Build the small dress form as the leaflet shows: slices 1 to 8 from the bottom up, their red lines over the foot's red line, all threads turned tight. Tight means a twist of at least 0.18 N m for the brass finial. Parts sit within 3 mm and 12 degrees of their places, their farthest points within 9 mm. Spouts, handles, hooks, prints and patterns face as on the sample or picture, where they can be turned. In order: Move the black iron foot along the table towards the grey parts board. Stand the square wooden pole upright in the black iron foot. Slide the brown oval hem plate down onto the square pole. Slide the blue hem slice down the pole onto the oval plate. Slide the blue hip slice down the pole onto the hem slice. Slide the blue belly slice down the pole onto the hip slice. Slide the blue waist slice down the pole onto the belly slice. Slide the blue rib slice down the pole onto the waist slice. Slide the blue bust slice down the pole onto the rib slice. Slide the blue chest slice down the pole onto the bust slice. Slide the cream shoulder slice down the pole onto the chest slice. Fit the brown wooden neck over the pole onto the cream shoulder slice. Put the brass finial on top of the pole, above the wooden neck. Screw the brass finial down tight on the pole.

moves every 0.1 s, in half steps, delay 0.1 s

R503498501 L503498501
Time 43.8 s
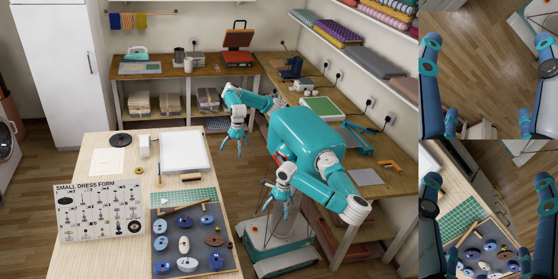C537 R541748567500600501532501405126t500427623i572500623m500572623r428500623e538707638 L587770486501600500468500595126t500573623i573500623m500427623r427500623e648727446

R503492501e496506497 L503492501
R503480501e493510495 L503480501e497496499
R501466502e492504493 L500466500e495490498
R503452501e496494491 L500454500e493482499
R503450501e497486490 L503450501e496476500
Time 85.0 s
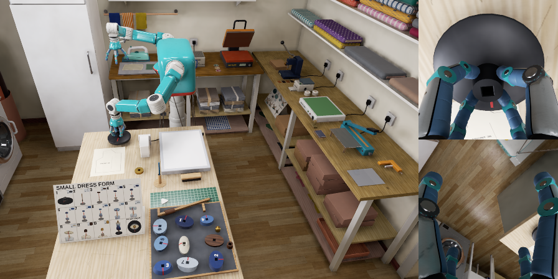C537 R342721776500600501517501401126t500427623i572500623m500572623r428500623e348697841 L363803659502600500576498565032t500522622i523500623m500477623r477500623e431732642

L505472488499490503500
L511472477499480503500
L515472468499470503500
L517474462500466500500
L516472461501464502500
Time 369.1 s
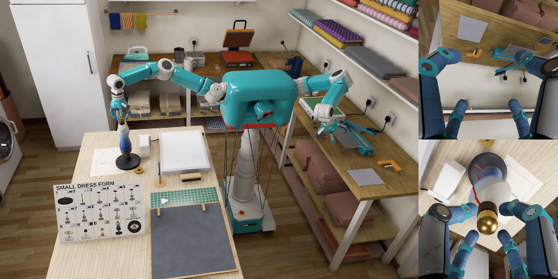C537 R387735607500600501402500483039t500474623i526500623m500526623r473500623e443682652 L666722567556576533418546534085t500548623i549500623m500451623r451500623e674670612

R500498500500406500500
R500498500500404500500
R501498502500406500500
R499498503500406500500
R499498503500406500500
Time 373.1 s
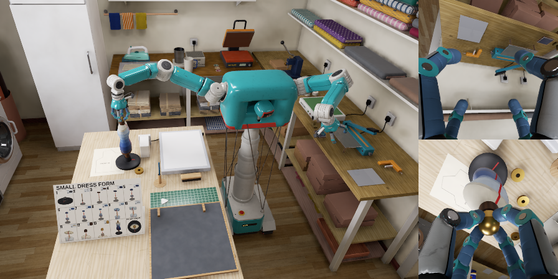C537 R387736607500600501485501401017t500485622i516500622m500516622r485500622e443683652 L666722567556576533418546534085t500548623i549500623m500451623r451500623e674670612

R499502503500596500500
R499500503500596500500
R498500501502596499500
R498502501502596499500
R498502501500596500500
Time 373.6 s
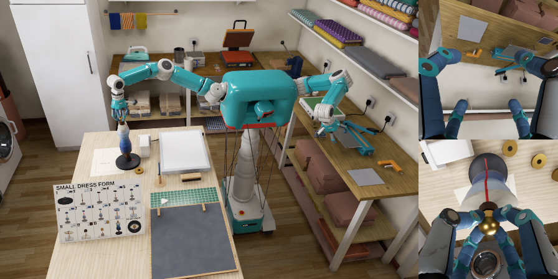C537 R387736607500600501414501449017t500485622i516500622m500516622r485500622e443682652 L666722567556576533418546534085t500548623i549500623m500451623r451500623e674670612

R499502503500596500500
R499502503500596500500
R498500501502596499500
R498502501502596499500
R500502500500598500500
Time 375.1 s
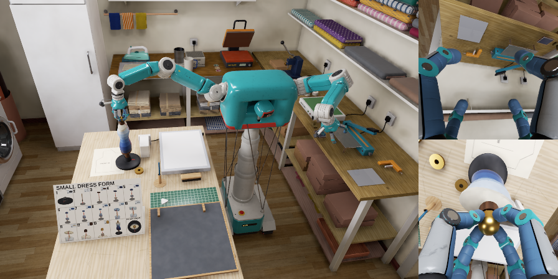C537 R387736607499600501536499593018t500485622i516500622m500516622r485500622e445679649 L666722567556576533418546534085t500548623i549500623m500451623r451500623e674670612

R500502500500416500500t500498500i501500500m500501500r499500500
R500502500499406498500t500498500i502500500m500502500r498500500
R500502500499402498500t500497499i503500499m500503499r497500499
R498498501500404500500t500492500i508500499m500508499r491500500
R499496503500404500500i507500500m500509500r490500500
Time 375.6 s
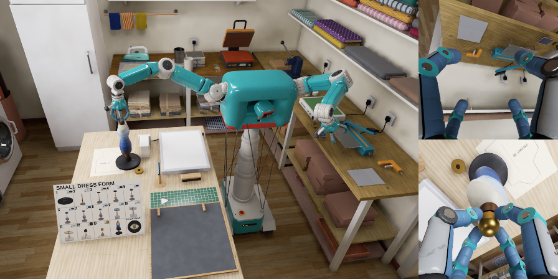C537 R387736607500600501456499590028t500479622i521500623m500521623r480500622e444680650 L666722567556576533418546534085t500548623i549500623m500451623r451500623e674670612

R499496503500404500500t500495501m500507500
R501494502500404500500t500498501m500503501r497500501
R500492500500406500500
R500492500498406501500t500499500m500499500
R501494502500406500500
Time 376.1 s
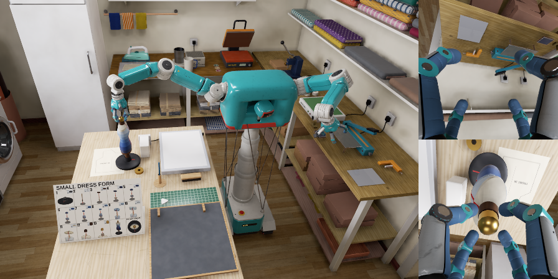C537 R387735607500600501403500524040t500474623i526500623m500527623r473500623e444681651 L666722567556576533418546534085t500548623i549500623m500451623r451500623e674670612

R499496503500406500500
R498498501500406500500
R500498500500404500500
R501496502500404500500
R501496502500406500500
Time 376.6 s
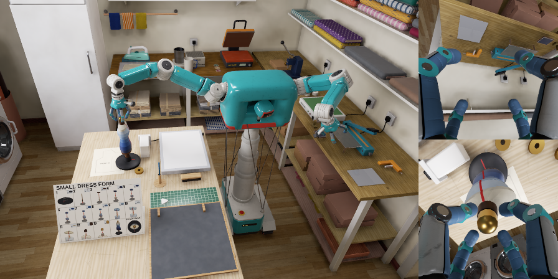C537 R387735607500600501419500441040t500474623i526500623m500527623r473500623e443682652 L666722567556576533418546534085t500548623i549500623m500451623r451500623e674670612

R499498503500406500500
R499498503500404500500
R500498500500406500500
R500498500500406500500
R501498502500404500500
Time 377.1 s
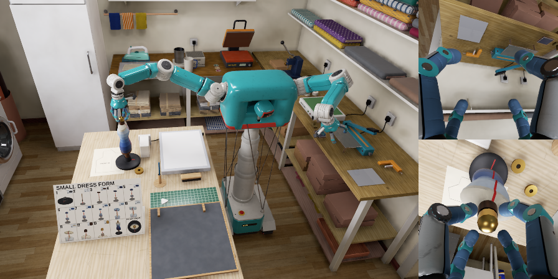C537 R387735607500600501492501400040t500474623i526500623m500527623r473500623e443683652 L666722567556576533418546534085t500548623i549500623m500451623r451500623e674670612

R499498503500404500500
R501498502500406500500
R500498500500406500500
R500496500500406500500
R498498501500404500500
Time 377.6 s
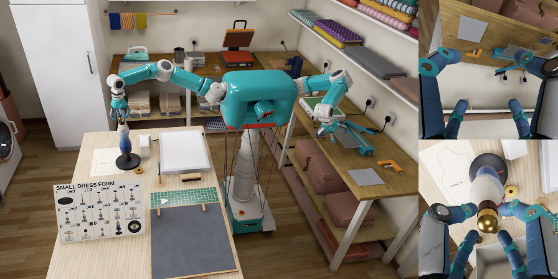C537 R387735607500600501571501430040t500474623i526500623m500527623r473500623e442684653 L666722567556576533418546534085t500548623i549500623m500451623r451500623e674670612

R499498503500406500500
R501498502500406500500
R501498502500406500500
R501498502500406500500r501500500
R500498500498420501500t500504500i496500500m500495500r505500500
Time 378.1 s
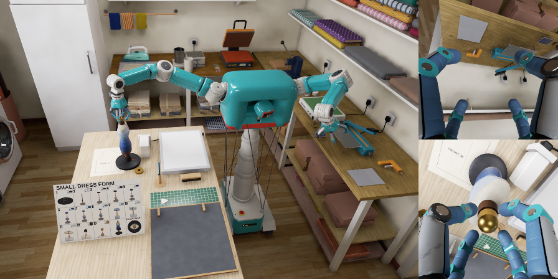C537 R387735607500600501600500509039t500474623i526500623m500527623r474500623e442685653 L666722567556576533418546534085t500548623i549500623m500451623r451500623e674670612

R498498501498444501500
R499498503500460500500t500504500i495500500r506500500
R499498503500466500500t500504500i495500500m500495500r506500500
R500498500500474500500t500504500i495500500m500495500r506500500
Rt500504500i495500500m500495500r506500499
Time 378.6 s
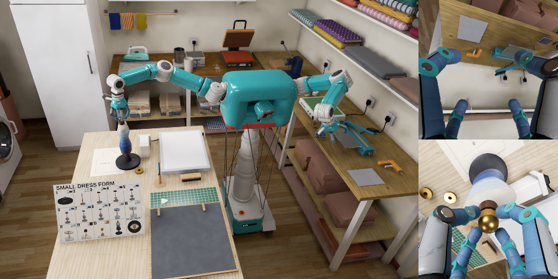C537 R387735607500600501588500547027t500480623i520500623m500520623r481500624e442686653 L666722567556576533418546534085t500548623i549500623m500451623r451500623e674670612

Rt500504500i495500500m500495500r506500499
Rt500504500i500500499m500499500r501500500
Rt500507496i487500494m500488494r512500494
R499500503500524500500t500520488i470500480m500470480r530500479
R499500503500562500500t500529477i458500464m500459463r541500462
R499500503498588501500t500530476i458500460m500458460r542500459
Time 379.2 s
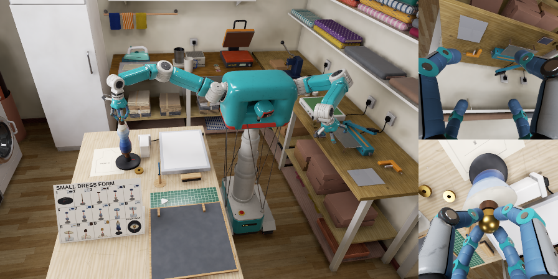C537 R387736607500600501593500536019t500484622i517500622m500516622r484500622e442685653 L666722567556576533418546534085t500548623i549500623m500451623r451500623e674670612

R500500500498596501500i459500462m500459462r541500460
R501498502500596500500t500529477m500460463r541500461
R500500500500596500500
R498502501500598500500
R499502503499596498500
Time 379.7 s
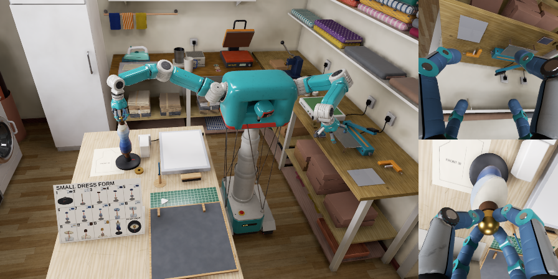C537 R387736607499600501588501452018t500485621i516500622m500516622r485500622e442684653 L666722567556576533418546534085t500548623i549500623m500451623r451500623e674670612

R499502503499596498500
R500502500500596500500
R500500500500596500500
R500502500502596499500
R498502501502596499500
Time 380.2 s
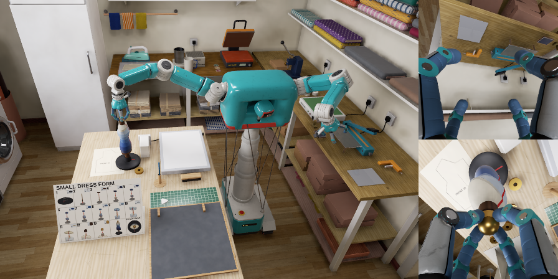C537 R387736607499600500518500402018t500485621i516500622m500516622r485500622e443683653 L666722567556576533418546534085t500548623i549500623m500451623r451500623e674670612

R498502501500596500500
R499502503500596500500
R499502503499596498500
R500500500499596498500
R500502500500596500500
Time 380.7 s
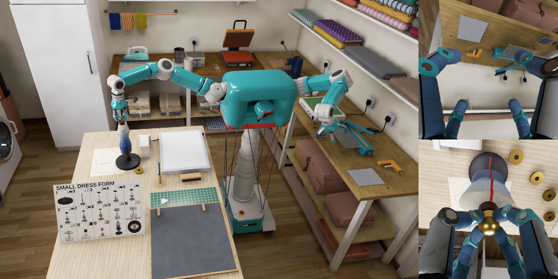C537 R387736607499600500436500423018t500485621i516500622m500516622r485500622e443682652 L666722567556576533418546534085t500548623i549500623m500451623r451500623e674670612

R500502500500596500500
R499502503499596498500
R498500501499596498500
R498502501499596498500
R500502500499596498500
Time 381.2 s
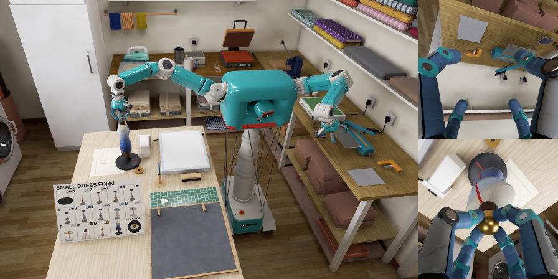C537 R387736607499600501400499501018t500485621i516500622m500516622r485500622e444681651 L666722567556576533418546534085t500548623i549500623m500451623r451500623e674670612

R500502500499596498500
R500502500500596500500
R498502501500596500500
R498502501499596498500
R498502501499596498500
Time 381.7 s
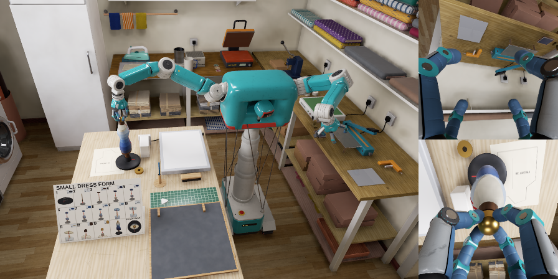C537 R387736607499600501438499578018t500485621i516500622m500516622r485500622e445680650 L666722567556576533418546534085t500548623i549500623m500451623r451500623e674670612

R500502500499596498500
R500500500500596500500
R500502500500596500500
R498502501500596500500
R498502501500562500500t500518489i473500483m500473483r527500482
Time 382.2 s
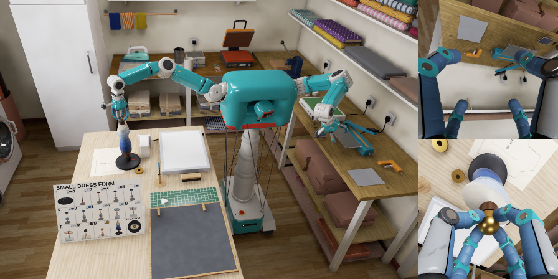C537 R387736607499600501521499598018t500485621i516500622m500516622r485500622e445679649 L666722567556576533418546534085t500548623i549500623m500451623r451500623e674670612

R498500501498488501500t500502499i497500499m500497499r503500499
R500500500498430501500t500499500i501500500m500501500r499500500
R500502500500406500500t500498500i502500500m500502500r498500500
R500502500500404500500t500497500i502500500m500503500r498500500
R498500501500402500500t500494500i506500500m500506500r492500500
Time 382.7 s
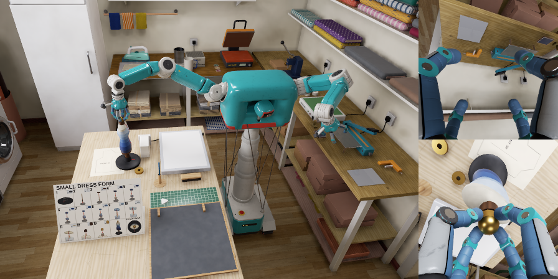C537 R387736607499600501489499599023t500482622i519500622m500519622r482500623e445679650 L666722567556576533418546534085t500548623i549500623m500451623r451500623e674670612

R499498503500404500500t500494500i506500500m500508500r492500500
R501496502500404500500t500495501i506500501m500506501
R501492502500406500500t500497501
R499490503500406500500
R499492503500406500500i501500500r499500501
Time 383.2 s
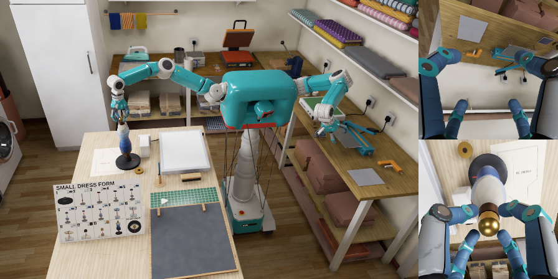C537 R387736607500600501416499555038t500475623i526500623m500526623r475500623e444681651 L666722567556576533418546534085t500548623i549500623m500451623r451500623e674670612

R500496500501406502500
R500498500501406502500t500499500
R501498502500406500500
R501498502500406500500
R501498502500404500500
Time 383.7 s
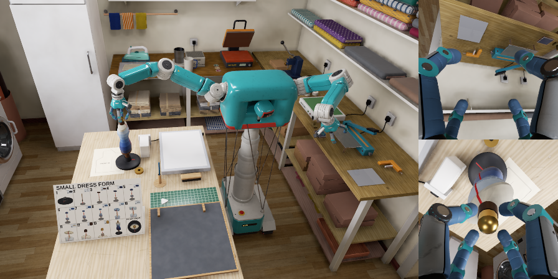C537 R387736607499600501404500471039t500474623i526500623m500526623r474500623e444682652 L666722567556576533418546534085t500548623i549500623m500451623r451500623e674670612

R498496501500406500500
R498496501500406500500
R500498500500406500500
R501500502500406500500
R501498502500404500500
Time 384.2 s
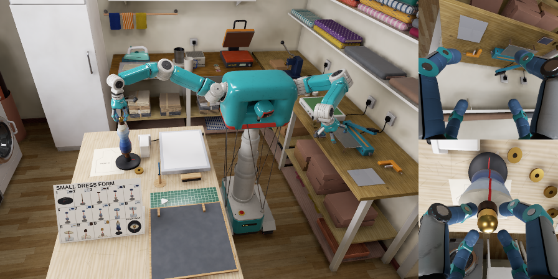C537 R387735607500600501460501408039t500474623i526500623m500526623r474500623e443683652 L666722567556576533418546534085t500548623i549500623m500451623r451500623e674670612

R501498502500404500500
R499498503501406502500
R498498501501406502500
R498496501500406500500
R500498500500406500500
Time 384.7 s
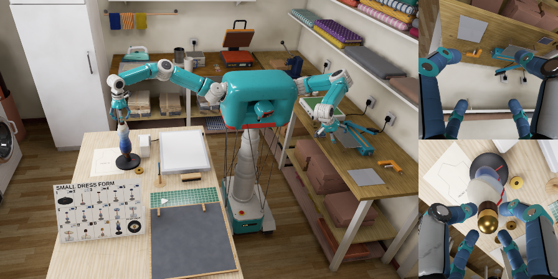C537 R387736607499600501545501411039t500474623i526500623m500526623r474500623e443684653 L666722567556576533418546534085t500548623i549500623m500451623r451500623e674670612

R501498502500406500500
R501498502500404500500
R499496503500406500500
R501498502500406500500
R500498500498406501500
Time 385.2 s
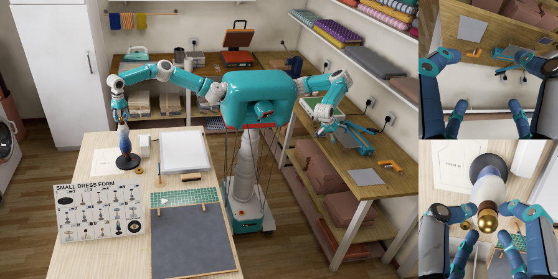C537 R387735607500600501597500476039t500474623i526500623m500526623r474500623e442685653 L666722567556576533418546534085t500548623i549500623m500451623r451500623e674670612

R500498500498412501500t500504500i495500500m500495500r506500500
R499498503500434500500
R499498503500454500500t500504500i495500500m500494500r506500500
R501498502500464500500t500504501i495500500m500494500r506500500
R501498502500472500500t500504501i495500500m500494500r506500500
